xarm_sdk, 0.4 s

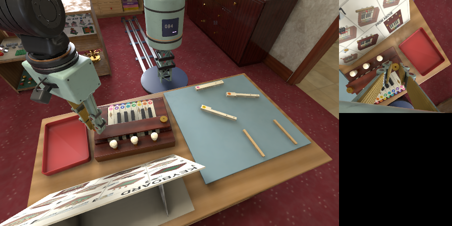R 888 -536 893, 0 0 -100, -69 -72 0, 26. Camera 1247 -414 1332, -58 23 -78, 33 94 2
arm.set_servo_cartesian([887.7, -536.4, 892.8, 179.9, 0.0, -43.7])
arm.set_gripper_position(127)

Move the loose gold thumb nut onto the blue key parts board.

arm.set_servo_cartesian([884.6, -480.1, 917.1, 180.0, 0.0, -65.6])
arm.set_gripper_position(85)
